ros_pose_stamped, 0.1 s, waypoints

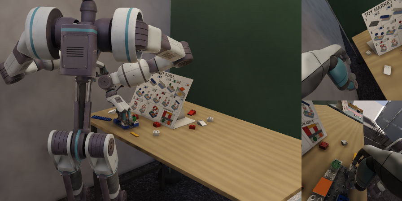R 354 -88 32, 8 -9 -99, -73 -68 1, 17, tips 25 32 132, 26 83 134, 9 56 78. L 703 163 173, -10 -7 -99, -77 63 3, 24, tips 24 -27 133, 25 -89 135, 9 -55 92. Base. Camera -1552 -538 826, 94 15 -32, 16 -99 0
right_pose: {position: {x: 0.3538, y: -0.0879, z: 0.0323}, orientation: {x: 0.915, y: -0.399, z: 0.055, w: 0.027}}
right_gripper: {position: 0.0167}
right_thumb: {thumb_x: 0.0249, thumb_y: 0.0324, thumb_z: 0.1322}
right_index: {index_x: 0.0261, index_y: 0.0835, index_z: 0.1343}
right_middle: {middle_x: 0.0086, middle_y: 0.0557, middle_z: 0.0784}
left_pose: {position: {x: 0.7033, y: 0.1634, z: 0.1725}, orientation: {x: 0.428, y: -0.902, z: 0.012, w: 0.061}}
left_gripper: {position: 0.0238}
left_thumb: {thumb_x: 0.0239, thumb_y: -0.0273, thumb_z: 0.1332}
left_index: {index_x: 0.0252, index_y: -0.0885, index_z: 0.1349}
left_middle: {middle_x: 0.0088, middle_y: -0.0546, middle_z: 0.0925}
base: {forward: 0.0000, left: 0.0000, turn_left: 0.000}

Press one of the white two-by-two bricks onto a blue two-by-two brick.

right_pose: {position: {x: 0.3540, y: -0.0889, z: 0.0423}, orientation: {x: 0.915, y: -0.400, z: 0.055, w: 0.027}}
right_gripper: {position: 0.0239}
right_thumb: {thumb_x: 0.0250, thumb_y: 0.0280, thumb_z: 0.1324}
right_index: {index_x: 0.0251, index_y: 0.0895, index_z: 0.1343}
right_middle: {middle_x: 0.0086, middle_y: 0.0547, middle_z: 0.0844}
left_pose: {position: {x: 0.7023, y: 0.1626, z: 0.1718}, orientation: {x: 0.428, y: -0.902, z: 0.011, w: 0.062}}
left_gripper: {position: 0.0240}
left_thumb: {thumb_x: 0.0243, thumb_y: -0.0275, thumb_z: 0.1336}
left_index: {index_x: 0.0251, index_y: -0.0889, index_z: 0.1348}
base: {forward: 0.0000, left: -0.0003, turn_left: 0.000}
